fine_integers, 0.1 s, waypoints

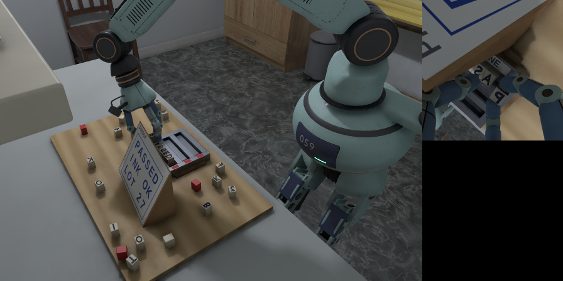R 434 -249 871, -13 37 -92, 1 -93 -37, 26, tips 0 -25 146, 16 10 147, -16 10 147. Base. Camera 723 435 1429, -45 -64 -62, -82 58 0
43362,-24898,87050,-27582,-524,1730,2605,0,-2546,14640,1604,954,14691,-1602,1014,14723,0,0,0

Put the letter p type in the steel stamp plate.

43352,-24265,86682,-27570,24,1623,1149,0,-2523,14647,819,844,14392,-900,907,14469,-12,-19,1
